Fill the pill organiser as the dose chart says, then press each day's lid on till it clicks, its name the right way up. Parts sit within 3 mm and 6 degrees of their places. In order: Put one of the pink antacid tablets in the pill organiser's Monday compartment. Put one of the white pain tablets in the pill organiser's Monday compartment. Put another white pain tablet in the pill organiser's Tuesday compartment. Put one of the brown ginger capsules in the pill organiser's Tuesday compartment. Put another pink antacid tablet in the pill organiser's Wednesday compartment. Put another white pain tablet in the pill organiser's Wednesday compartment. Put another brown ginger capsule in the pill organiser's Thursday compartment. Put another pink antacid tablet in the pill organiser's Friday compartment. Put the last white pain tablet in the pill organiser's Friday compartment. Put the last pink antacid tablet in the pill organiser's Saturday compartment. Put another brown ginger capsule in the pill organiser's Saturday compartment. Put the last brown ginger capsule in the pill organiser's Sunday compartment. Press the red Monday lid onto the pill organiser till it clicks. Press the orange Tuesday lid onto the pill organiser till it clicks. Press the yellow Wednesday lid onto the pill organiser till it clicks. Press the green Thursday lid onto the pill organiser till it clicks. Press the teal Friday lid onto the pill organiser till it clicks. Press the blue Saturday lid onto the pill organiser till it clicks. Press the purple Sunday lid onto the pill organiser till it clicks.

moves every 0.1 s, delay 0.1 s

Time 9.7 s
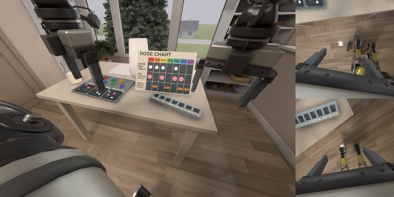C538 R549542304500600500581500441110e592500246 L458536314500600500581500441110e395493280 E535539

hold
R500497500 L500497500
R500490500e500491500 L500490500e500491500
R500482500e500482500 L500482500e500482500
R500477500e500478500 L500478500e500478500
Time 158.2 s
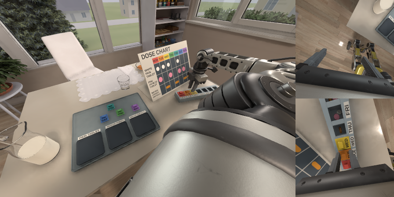C545 R568603367500600500524500403026e602539304 L409533198500600500568500573110e435490132 E452546

R455499475499497500500e496500507
R454499475499497500500
R454500476500498500500
R454500477500498500500
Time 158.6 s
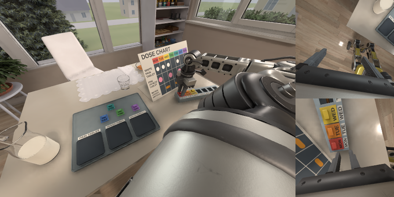C545 R548603357501600500528499404026e599538309 L409534198500600500568500573110e435490132 E452546

R453500479500497501500
R452501480499497501500
R451500482499497501500
R451500484500497500500
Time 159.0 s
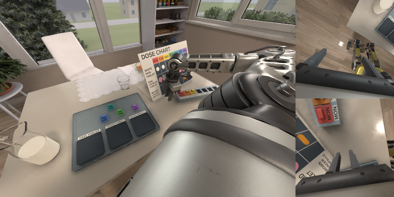C545 R526603348500600499532499405026e590533322 L409534198500600500568500573110e435490132 E452546

R451500486500497500500
R450500488500497501500
R449500490500498501500e450484529 Le500500500
R449500491500498500500e447483525
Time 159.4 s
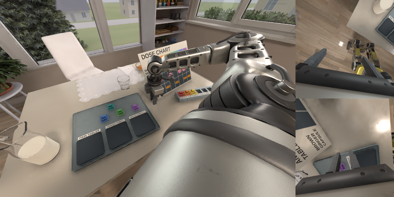C545 R504603342500600500537500407026e570527337 L409534198500600500568500573110e435490132 E452546

R448499494500497500500
R448500494500497501500
R449502494500497501500
R450505494500497500500
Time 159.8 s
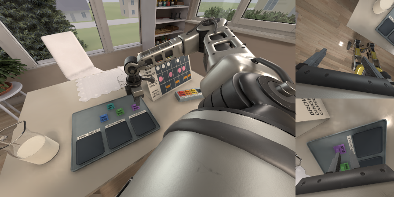C545 R481602340500600500540500408026e545522345 L409532198500600500568500573110e435490132 E452546

R454508495500497500500
R461511496500498501500
R476514497
R489515499500499501500
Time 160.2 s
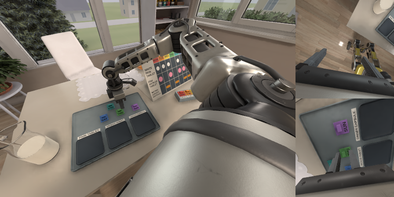C545 R462606338501600499543499410026e527524345 L409533198500600500568500573110e435490132 E452546

R497510500
R500505500
R500502500
hold
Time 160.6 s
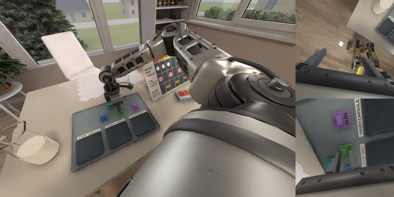C545 R461610338500600499544499410026e526526345 L409533198500600500568500573110e435490132 E452546

hold
R500504500
R500509500501500500500
R500511500
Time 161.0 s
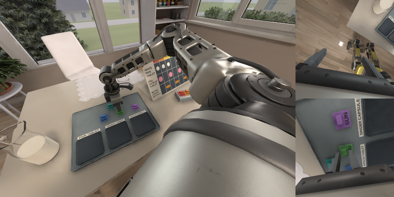C545 R461611338500600500544500410026e526526345 L409533198500600500568500573110e435490132 E452546

R500509500500500500497
R500506500
R500504500500500500497
hold
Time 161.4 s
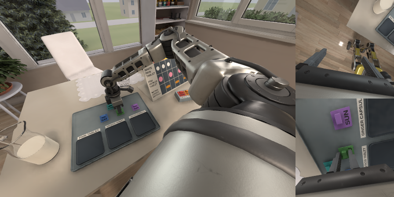C545 R461615338500600500544500410020e525528345 L409533198500600500568500573110e435490132 E452546

R500500500500500500497
hold
R500500500500501500497
hold
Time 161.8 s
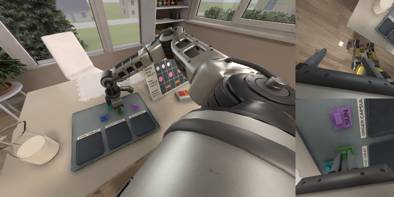C545 R461615338500600500544500410014e525528345 L409533198500600500568500573110e435490132 E452546

R500500500500500500497
hold
R501495500500500500497e500494500
R502486501
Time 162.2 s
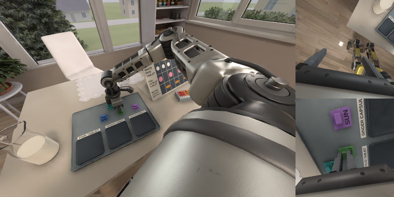C545 R461615337500600500544500410013e525527345 L409533198500600500568500573110e435489132 E452546

R508476501500501500500
R520468502500502500500
R533467504500502500500
R544475506500502500500
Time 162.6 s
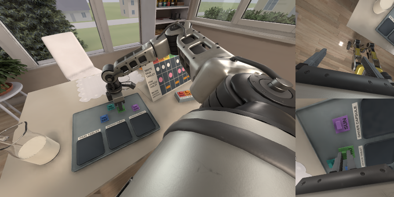C545 R467604338500600500542500409013e537522345 L409534198500600500568500573110e435490132 E452546

R549485506500502499500
R551491506500502499500
R553496507500503499500
R553499507500503500500
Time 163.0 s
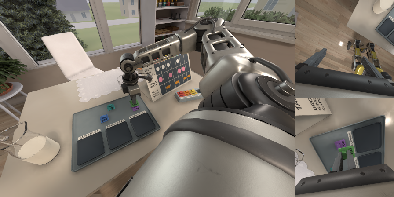C545 R489598341500600500539500408013e562523341 L409534198500600500568500573110e435490132 E452546

R552500508500502500500
R552500509500502499500
R552500511500503499497
R552500513500503499500e542521463
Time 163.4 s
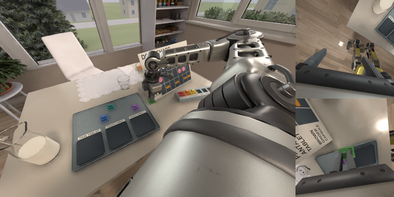C545 R512598344500600500535500406013e585531327 L409534198500600500568500573110e435490132 E452546

R551500514499502499500e536522463
R550501516500502500500
R550501518500503500500
R550500519500503499500
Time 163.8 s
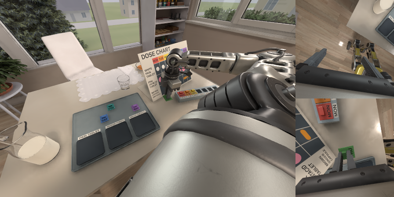C545 R535598350499600500532500405013e598539311 L409533198500600500568500573110e435490132 E452546

R549500521500503499500e512509477
R548500523e509509481
R547500524500502500500e506505487
R547500524500503499500e504501492
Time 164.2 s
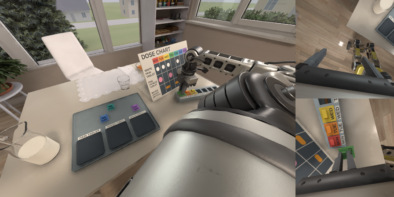C545 R557598359499600500528500404013e602542302 L409534198500600500568500573110e435490132 E452546

R547501525501503499500e501499498
R547502526501502499500e500499500
R544503525500502500500e498499504
R540505523500502500500e496498509
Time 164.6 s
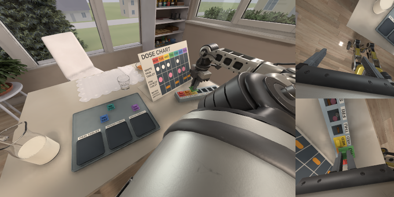C545 R579598370500600500524500403013e602542302 L409534198500600500568500573110e435490132 E452546

R531509517e496498509
R516514509e497500506
R505513504
R500508502
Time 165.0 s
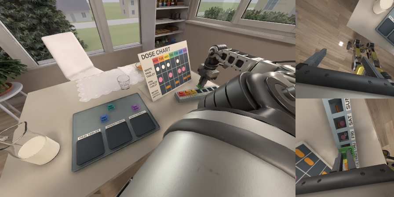C545 R590603375500600499523499403013e601542305 L409534198500600500568500573110e435490132 E452546

R499504500
hold
R500500500
hold
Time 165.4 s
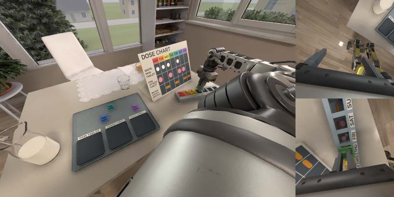C545 R590605376500600500523500403013e601542305 L409534198500600500568500573110e435490132 E452546

hold
R500505500
R499510500
R499511500
R500509500
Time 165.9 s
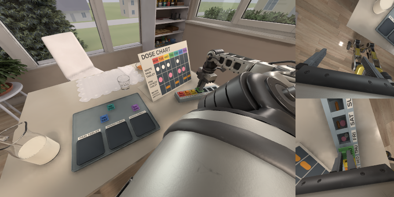C545 R590608376500600500523500403013e601542305 L409534198500600500568500573110e435490132 E452546

R500508500
R500509500
R500513500
R500519500500501500500e498505502
